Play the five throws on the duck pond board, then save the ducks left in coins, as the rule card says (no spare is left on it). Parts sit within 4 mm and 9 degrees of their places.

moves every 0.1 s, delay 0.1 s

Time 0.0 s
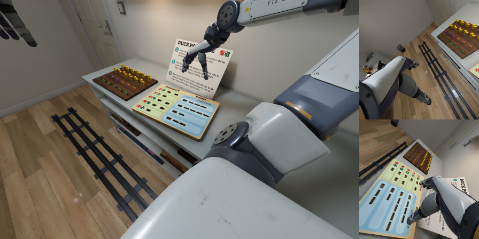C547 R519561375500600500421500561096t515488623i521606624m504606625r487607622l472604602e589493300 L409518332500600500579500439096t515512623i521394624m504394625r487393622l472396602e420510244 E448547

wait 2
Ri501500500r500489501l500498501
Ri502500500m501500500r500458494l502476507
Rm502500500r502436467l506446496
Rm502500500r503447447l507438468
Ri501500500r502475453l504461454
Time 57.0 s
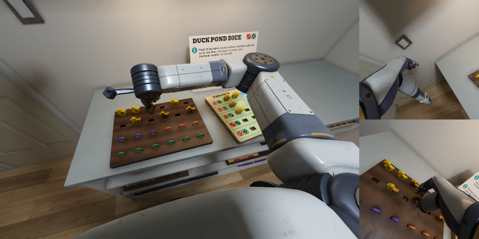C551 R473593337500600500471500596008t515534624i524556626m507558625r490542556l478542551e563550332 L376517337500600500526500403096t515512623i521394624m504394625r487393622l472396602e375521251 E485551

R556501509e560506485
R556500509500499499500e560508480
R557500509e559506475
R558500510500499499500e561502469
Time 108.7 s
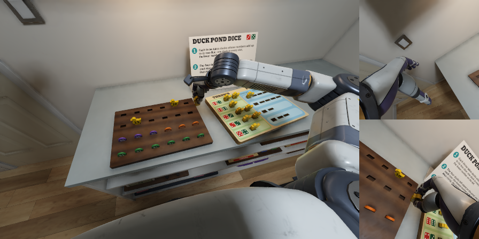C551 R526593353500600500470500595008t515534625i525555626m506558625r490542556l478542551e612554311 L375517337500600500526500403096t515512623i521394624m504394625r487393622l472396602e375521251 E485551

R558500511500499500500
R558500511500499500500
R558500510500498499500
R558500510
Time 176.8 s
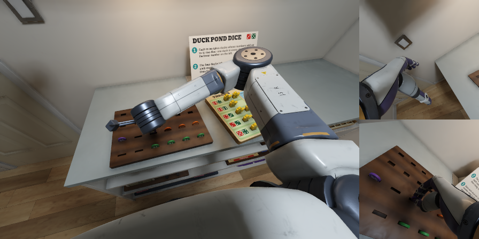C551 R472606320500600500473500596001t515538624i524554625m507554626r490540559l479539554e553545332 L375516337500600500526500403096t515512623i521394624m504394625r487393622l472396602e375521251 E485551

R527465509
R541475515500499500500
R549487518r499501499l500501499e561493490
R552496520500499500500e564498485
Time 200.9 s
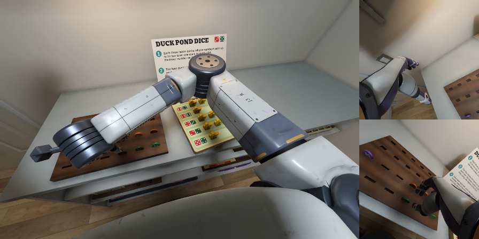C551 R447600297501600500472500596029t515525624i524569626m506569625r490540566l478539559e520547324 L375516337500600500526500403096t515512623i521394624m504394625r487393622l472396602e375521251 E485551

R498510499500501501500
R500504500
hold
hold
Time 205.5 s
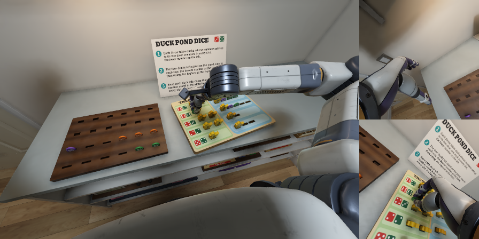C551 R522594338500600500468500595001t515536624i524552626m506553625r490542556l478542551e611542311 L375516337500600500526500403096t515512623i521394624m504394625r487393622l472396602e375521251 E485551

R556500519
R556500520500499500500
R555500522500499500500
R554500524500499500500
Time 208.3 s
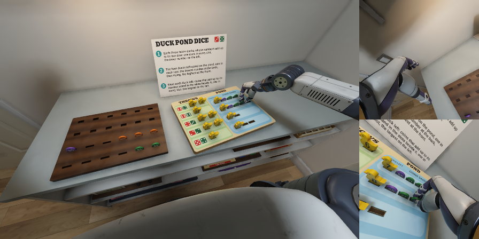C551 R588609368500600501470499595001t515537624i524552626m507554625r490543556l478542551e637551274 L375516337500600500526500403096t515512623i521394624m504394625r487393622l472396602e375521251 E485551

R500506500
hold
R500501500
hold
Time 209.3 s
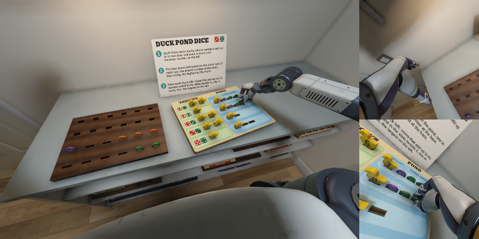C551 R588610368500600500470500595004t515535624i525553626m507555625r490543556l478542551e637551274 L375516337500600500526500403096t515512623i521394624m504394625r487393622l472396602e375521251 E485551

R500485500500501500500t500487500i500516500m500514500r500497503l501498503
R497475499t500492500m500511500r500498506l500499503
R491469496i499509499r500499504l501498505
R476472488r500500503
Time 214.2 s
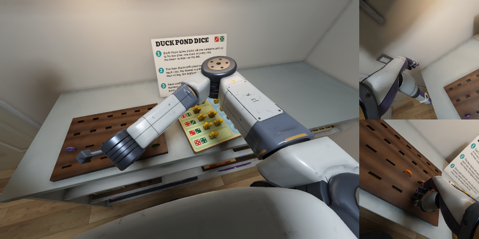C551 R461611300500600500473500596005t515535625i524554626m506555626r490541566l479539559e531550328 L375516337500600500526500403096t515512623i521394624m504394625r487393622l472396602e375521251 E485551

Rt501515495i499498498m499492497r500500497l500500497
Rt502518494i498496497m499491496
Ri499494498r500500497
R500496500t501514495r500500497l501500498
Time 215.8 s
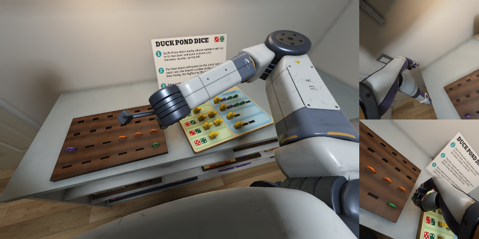C551 R489594318500600500471500596001t515538624i524554625m506553626r490542556l478541552e571536329 L375516337500600500526500403096t515512623i521394624m504394625r487393622l472396602e375521251 E485551

R547500533
R548499530501499500500
R550500527
R552500523500499500500
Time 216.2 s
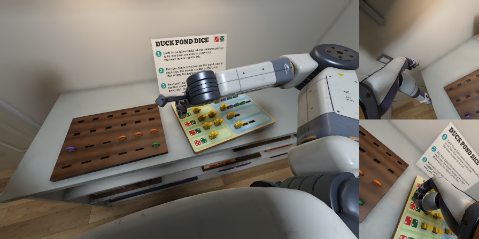C551 R507593331500600500469500595001t515538624i524554625m506553626r490542556l478541552e598541320 L375516337500600500526500403096t515512623i521394624m504394625r487393622l472396602e375521251 E485551

R553500520500499500500e552507456
R554500517e547506453
R554500516501499500500
R554500517
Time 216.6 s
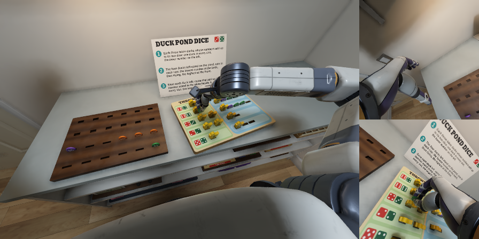C551 R529593340500600500468500595001t515538624i524554625m506553626r490542556l478541552e620544303 L375516337500600500526500403096t515512623i521394624m504394625r487393622l472396602e375521251 E485551

R553500518500499499500
R552500521
R552500523500499500500
R551500525500499500500
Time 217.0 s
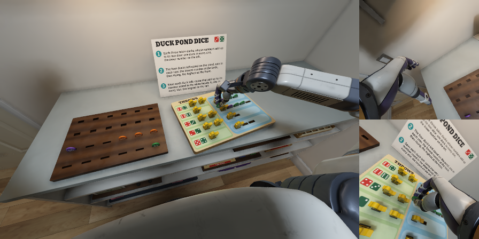C551 R551593348500600500467500594001t515538624i524554625m506553626r490542556l478541552e632548285 L375516337500600500526500403096t515512623i521394624m504394625r487393622l472396602e375521251 E485551

R550500526500499500500
R550500526500499500500
R551500526500499500500
R551501526
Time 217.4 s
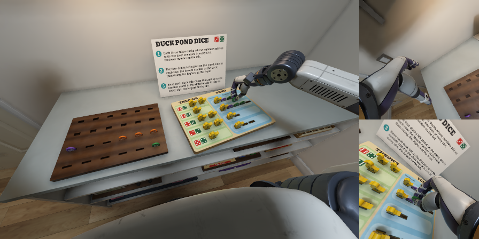C551 R571593358500600500465500594001t515538624i524554625m506553626r490542556l478541552e637550275 L375516337500600500526500403096t515512623i521394624m504394625r487393622l472396602e375521251 E485551

R549502525501498499500
R544510522
R537518519t500513495m499491495r499501500l500501499
R523525512500500500500
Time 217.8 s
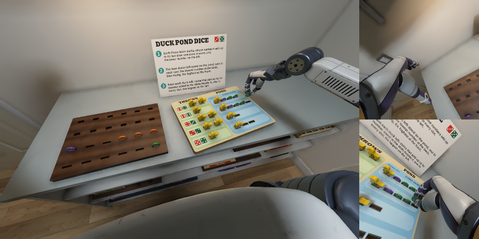C551 R591595368500600500463500593001t515538624i524554625m506553626r490542556l478541552e637551273 L375516337500600500526500403096t515512623i521394624m504394625r487393622l472396602e375521251 E485551

R509525505
R501519501
R500510500
R500504500
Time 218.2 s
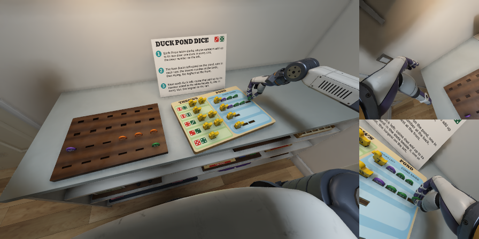C551 R597604372500600500463500593001t515537624i524554625m505553625r490543556l478542551e637551273 L375516337500600500526500403096t515512623i521394624m504394625r487393622l472396602e375521251 E485551

hold
hold
hold
R500500500500499500500
R499502500
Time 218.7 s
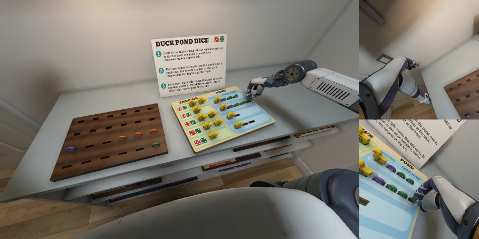C551 R597605372500600500463500593001t515537624i524554625m505553625r490543556l478542551e637551273 L375516337500600500526500403096t515512623i521394624m504394625r487393622l472396602e375521251 E485551

R499505500500499500500
R499506500
R500506500
R500506500
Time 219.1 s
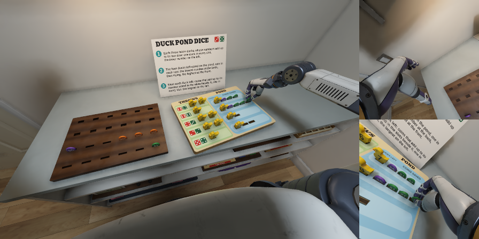C551 R597607372500600500462500592001t515537624i524554625m505553625r490543556l478542551e637551274 L375516337500600500526500403096t515512623i521394624m504394625r487393622l472396602e375521251 E485551

R500506500
R500506500
R500506500
R500505500
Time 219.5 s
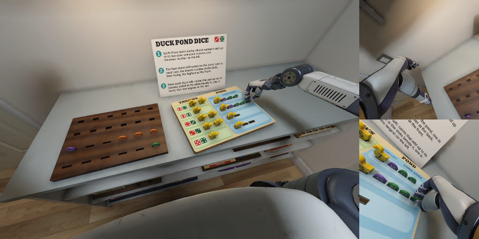C551 R597609372500600500462500592001t515537624i524554625m505553625r490543556l478542551e637551274 L375516337500600500526500403096t515512623i521394624m504394625r487393622l472396602e375521251 E485551

hold
hold
Rt500509497i499496498m500494497
R500500500t500502500i500499500m500499500
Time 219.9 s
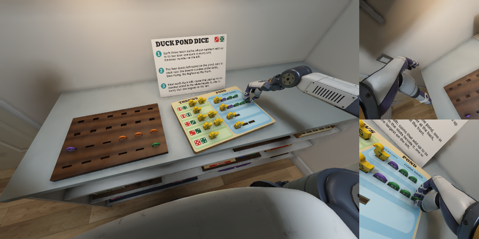C551 R597610372500600500462500592001t515537624i524554625m505553625r490543556l478542551e637551274 L375516337500600500526500403096t515512623i521394624m504394625r487393622l472396602e375521251 E485551

R500499500t500498500i500502500m500502500
R500498500t500497500i500504500m500504500
R500493500t500494499i501509500m500508499r500500501l500500501
R500486500t500487500i500514500m500515500r500497503l500498503
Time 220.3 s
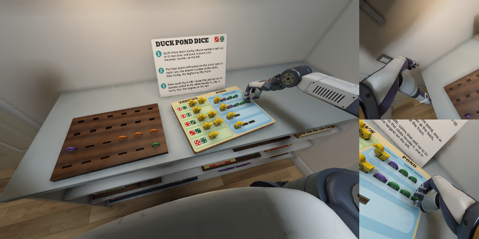C551 R597610372500600500462500592005t514535624i524555625m505555625r490543556l478542551e637551274 L375516337500600500526500403096t515512623i521394624m504394625r487393622l472396602e375521251 E485551

R498476499t501491500i500511500m501512500r500498506l501497504
R492469497r500499504l501499503
R476471491r500500503l501498504
R460480485r500500502
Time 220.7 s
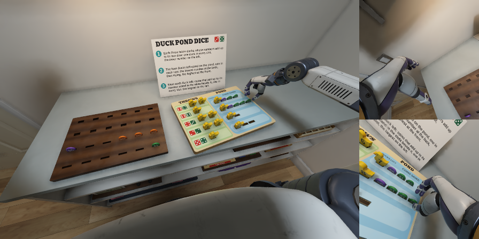C551 R596601371500600500462500593029t515525624i524568625m506568625r490541561l478540554e637551273 L375516337500600500526500403096t515512623i521394624m504394625r487393622l472396602e375521251 E485551

R450489482500501500500l501499503
R447495481r500500502
R447499480499501500500r500500502l501500502
R447500480499501500500r500500502
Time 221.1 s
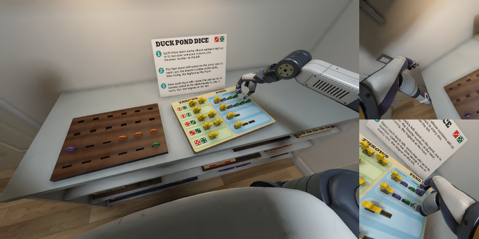C551 R578596364500600501463499593029t515524624i524569625m506569625r490541563l479539558e637550276 L375516337500600500526500403096t515512623i521394624m504394625r487393622l472396602e375521251 E485551

R447500480500501500500r500500502l500500501
R447500480500501501500
R447500481500501501500e485496531 Le500500500
R447500481500501500500
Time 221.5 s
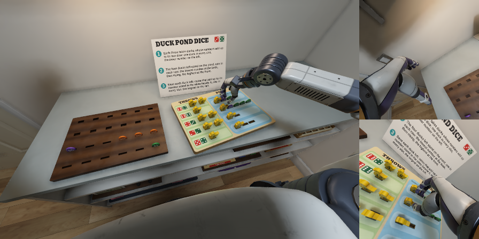C551 R556596356500600500464500593029t515524624i524569625m506569625r490541565l479538559e633551284 L375516337500600500526500403096t515512623i521394624m504394625r487393622l472396602e375521251 E485551

R447500481500501500500
R447501481
R446500481500501500500
R446500481500501500500e458496544
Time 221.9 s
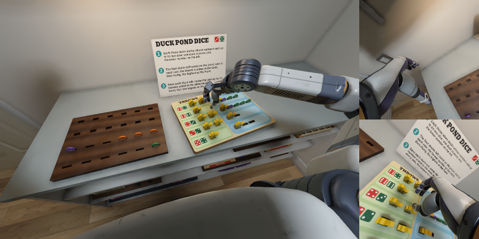C551 R534596348500600500466500594029t515524624i524569625m506569625r490541566l479538559e623549300 L375516337500600500526500403096t515512623i521394624m504394625r487393622l472396602e375521251 E485551

R447500480499502500500e455493542
R447500480e452493539
R447500479500501500500
R448500479500501500500
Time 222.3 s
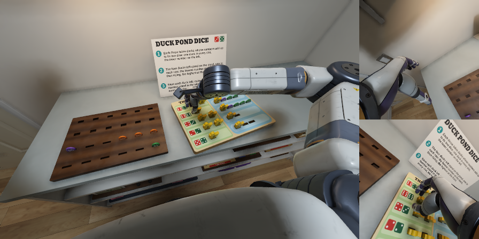C551 R513595340500600500468500595029t515524624i524569625m506569625r490541566l479538559e605547317 L375516337500600500526500403096t515512623i521394624m504394625r487393622l472396602e375520251 E485551

R448499479
R447500479500501500500
R447500479
R447501479500501500500e435498513
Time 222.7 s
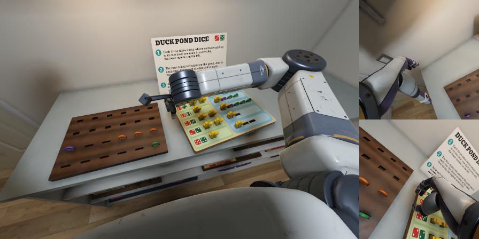C551 R491594331500600500469500595029t515524624i524569625m506569625r490541566l479538559e580545328 L375515337500600500526500403096t515512623i521394624m504394625r487393622l472396602e376520252 E485551

R447501479e436497508
R447502480500501500500e437498503
R451508481500501500500e444503499
R457513484500501501500
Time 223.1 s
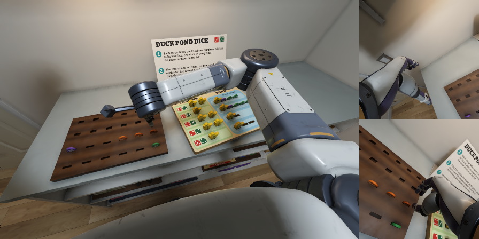C551 R470596323500600500470500596029t515524624i524569625m506569625r490541566l479538559e554546332 L375516337500600500526500403096t515512623i521394624m504394625r487393622l472396602e375521251 E485551

R470518489500502501500
R483520493
R494517497
R499510499500501500500
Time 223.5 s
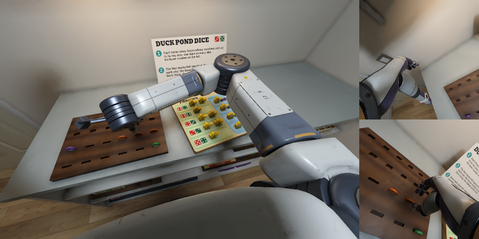C551 R457602317500600500472500596029t515524624i524569625m506569625r490541566l479538559e539550330 L375516337500600500526500403096t515512623i521394624m504394625r487393622l472396602e376520251 E485551

hold
R500501500
hold
hold
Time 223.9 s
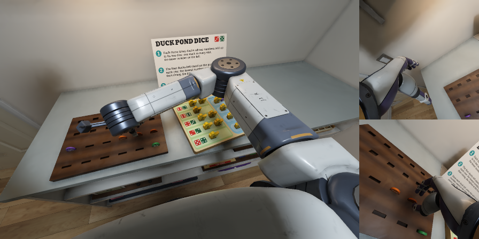C551 R456605317500600500473500596029t515524624i524569625m506569625r490541566l479538559e538551330 L375516337500600500526500403096t515512623i521394624m504394625r487393622l472396602e375520251 E485551

R500506500t500504500i500496500m500496500
R500511500
R500514500t500504500i500496500m500496500
R500513501t500504500i500496500m500496500
R500510500t500504500i500496500m500496500
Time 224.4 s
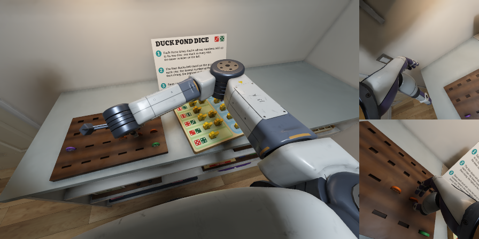C551 R456608317500600500473500596022t515528624i524565625m506565625r490541566l479538559e538553330 L375516337500600500526500403096t515512623i521394624m504394625r487393622l472396602e375520251 E485551

R500506500i500496500m500496500
Rt500504500i500496500m500495500
Rt500504500i500496500m500496500
R500500500i500496500m500495500
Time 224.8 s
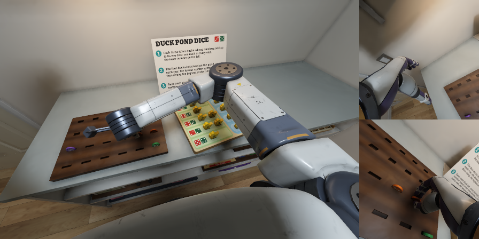C551 R456611317500600500473500596013t515532624i524560625m506560625r490541566l479538559e538555330 L375516337500600500526500403096t515512623i521394624m504394625r487393622l472396602e375520251 E485551

Rt499504500i500495500m500495500
Rt499504500i500495500m500495500
Rt500504500i500495500m500495500
Rt500501500i499499500m500499500
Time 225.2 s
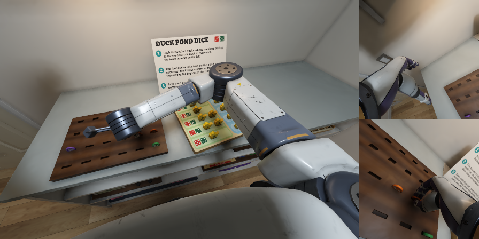C551 R456611317500600500473500596004t515536624i524555626m506555625r490541566l479538559e538555330 L375516337500600500526500403096t515512623i521394624m504394625r487393622l472396602e375520251 E485551

Rt501507498i499498499m500498498
Rt501512496i498496498m500496497r500500497l501501498
Rt502515494i499494497m499494496
Rt501514495r500500497l501500497
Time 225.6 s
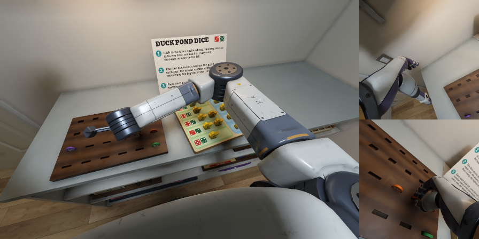C551 R456611317500600500473500596002t515537624i524555626m506554625r490541565l479539559e538555330 L375516337500600500526500403096t515512623i521394624m504394625r487393622l472396602e375520251 E485551

R500499500i499492497m499492497r500500497l501500497
R500495500e500495500
R500490500r500500497l500500498e499490500
R500480500t501514495r500501497l500500498
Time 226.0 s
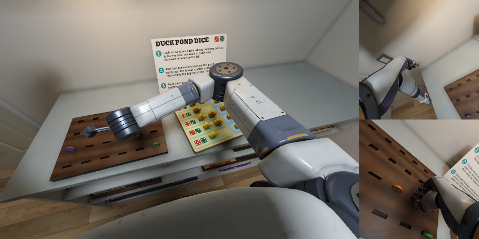C551 R456611317500600500473500596001t515538624i524554625m506554625r490541561l479539555e538555330 L375516337500600500526500403096t515512623i521394624m504394625r487393622l472396602e375521251 E485551

R503472500
R514465504500499500500i498494498r500501497l500501498
R529465507
R543474511500499500500
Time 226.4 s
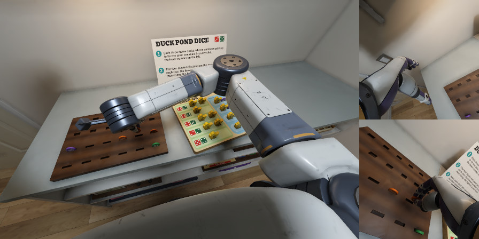C551 R458601318500600500473500596001t515537624i524554625m506553625r490541558l479539553e540549331 L375516337500600500526500403096t515512623i521394624m504394625r487393622l472396602e376521251 E485551

R552487512500499500500i498493497r500501498l500501499e558490503
R556496514500498500500
R556499514
R556500515
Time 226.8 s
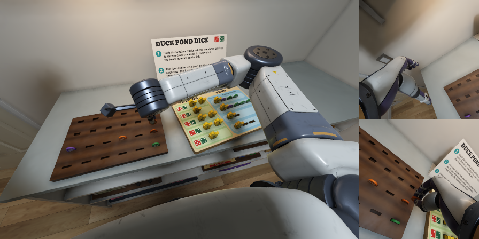C551 R478593323500600500471500596001t515537624i524554625m506553625r490542556l478541551e562545332 L375516337500600500526500403096t515512623i521394624m504394625r487393622l472396602e375521251 E485551

R555500517500499499500
R555500520500498499500e568501476
R554500521e568500470
R554500521500499500500e565501464
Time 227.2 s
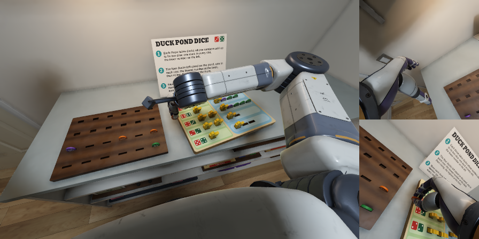C551 R500593330500600500469500595001t515537624i524554625m506553625r490542556l478541551e589546325 L375516337500600500526500403096t515512623i521394624m504394625r487393622l472396602e375521251 E485551

R553500520500499500500
R554499519500498500500
R555501515
R557500511500499500500
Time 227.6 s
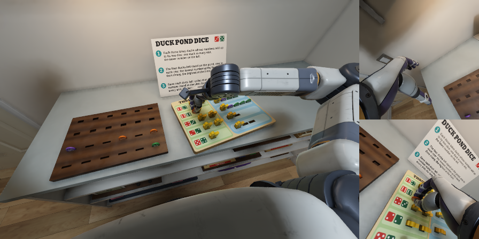C551 R522593338500600500467500594001t515537624i524554625m506553625r490542556l478541551e614547309 L375516337500600500526500403096t515512623i521394624m504394625r487393622l472396602e375520251 E485551

R557500508500499500500
R557500506
R557500505500499499500
R557500506500498499500
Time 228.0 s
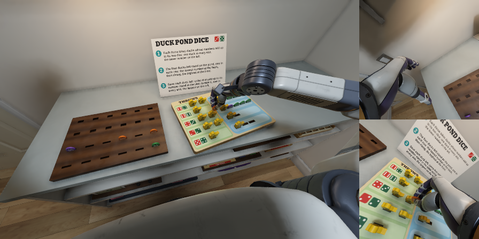C551 R545593342500600500466500594001t515537624i524554625m506553625r490542556l478541551e631550287 L375516337500600500526500403096t515512623i521394624m504394625r487393622l472396602e375520251 E485551

R556502507
R551510508500499500500
R543519508500499500500
R526525506
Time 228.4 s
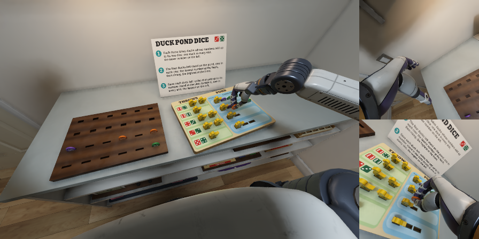C551 R568594345500600500464500593001t515537624i524554625m506553625r490542556l478541551e639550267 L375516337500600500526500403096t515512623i521394624m504394625r487393622l472396602e375520251 E485551

R511525503
R502519501
R500511500
hold
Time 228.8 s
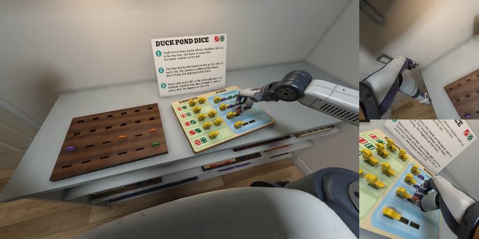C551 R575604346500600500463500593001t515537624i524554625m506553625r490542556l478541551e640550263 L375516337500600500526500403096t515512623i521394624m504394625r487393622l472396602e375520251 E485551

hold
R499500500
hold
hold
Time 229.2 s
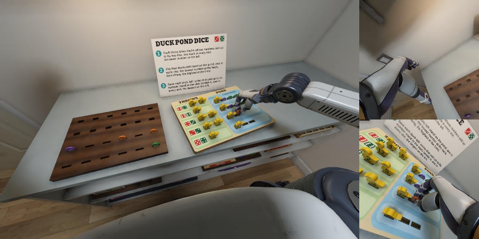C551 R575605346500600500463500593001t515537624i524554625m506553625r490542556l478541551e640550263 L375516337500600500526500403096t515512623i521394624m504394625r487393622l472396602e375520251 E485551

R500501500500499500500
R500503501500498500500
R500505501
R500506501
R500506500
